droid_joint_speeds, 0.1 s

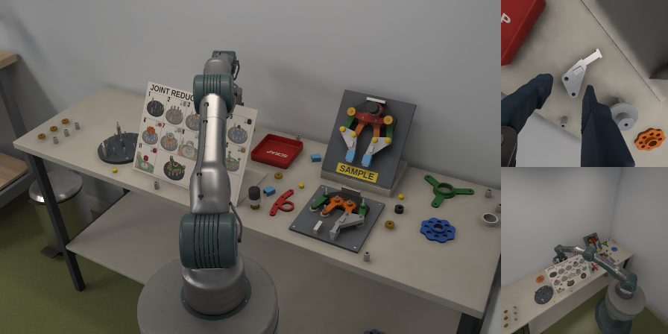R joints -41 59 49 4 71 2, 584 495 913, -4 5 -100, -61 79 6, 52. Torso joints 143. Base. Camera -538 -680 1911, 59 56 -59, 66 -75 -5

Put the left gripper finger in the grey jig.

[0.01, -0.03, 0.22, 0.00, -0.19, -0.02, 0.42, 0.000, 0.000, 0.000, 0.00]
